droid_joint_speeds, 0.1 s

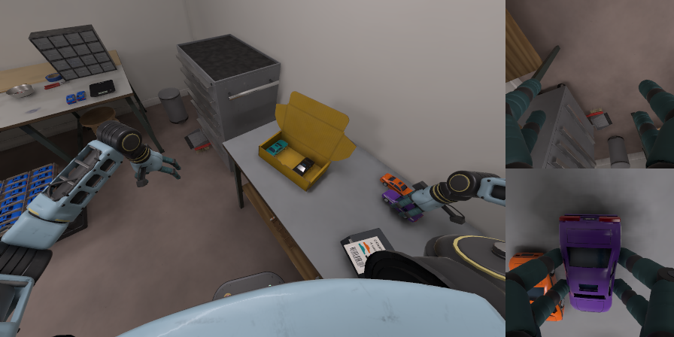R joints 52 110 -96 95 101 -37 -127, 264 -623 41, 18 -7 -98, -28 95 -12, 45, tips 19 -30 130, 19 31 131, -19 31 131, -19 -29 131. L joints 47 41 -46 96 53 -94 -55, 536 230 122, 19 -1 -98, 5 100 0, 95, tips 18 56 131, 19 -56 131, -19 -56 131, -19 56 131. Torso joints 730. Base. Head -12 53. Camera 125 -18 622, 59 -13 -80, -21 -98 0

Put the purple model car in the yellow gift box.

[-0.01, 0.12, 0.36, 0.76, -0.86, -0.28, 1.65, 0.73, 0.000, 0.000, 0.000, 0.000, 0.000, 0.000, 0.000, 0.000, 0.000, 0.000, 0.000, 0.000, 0.01, -0.01, 0.00, -0.02, 0.00, 0.00, -0.01, 0.15, 0.000, 0.000, 0.000, 0.000, 0.000, 0.000, 0.000, 0.000, 0.000, 0.000, 0.000, 0.000, 0.000, 0.000, 0.000, 0.00, 0.00, 0.00]
